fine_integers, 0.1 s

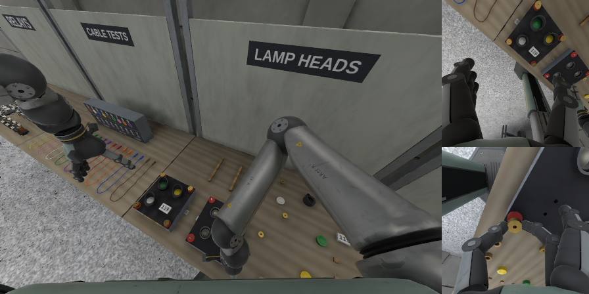R 205 -37 97, 0 0 -100, 99 12 0, 20, tips 0 -21 144, 23 78 145, 0 17 146, -23 83 144. L 425 381 390, -1 0 -100, 17 -98 0, 126, tips 0 76 145, 23 -74 147, 0 -74 147, -23 -74 147. Base. Camera 135 2 801, 69 -1 -73, -1 -100 0
20459,-3667,9682,-20845,-23485,53,1974,0,-2053,14429,2303,7759,14539,0,1691,14617,-2303,8320,14357,42485,38129,39031,31259,2746,-99,12610,0,7573,14486,2303,-7403,14656,0,-7403,14656,-2303,-7403,14656,0,0,0

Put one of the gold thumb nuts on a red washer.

20450,-3664,9179,-20848,-23476,52,486,0,-813,13965,2303,7751,14546,0,-196,13832,-2303,8809,13996,42480,38124,39033,31259,2745,-100,12610,0,7573,14486,2303,-7403,14656,0,-7403,14656,-2303,-7403,14656,-1,0,-2
